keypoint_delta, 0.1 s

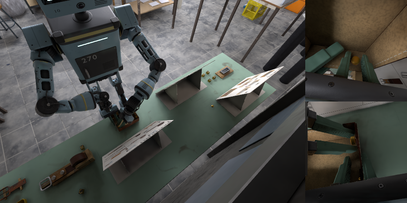R -230 977 460, 38 75 -55, -79 -4 -61, 24. L -199 964 432, -50 75 -44, 59 -8 -80, 24. Base. Camera 1795, 3 83 55, 100 -3 0

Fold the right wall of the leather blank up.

R501509501492506503500506507 L504500503501500500501500500 B500500500
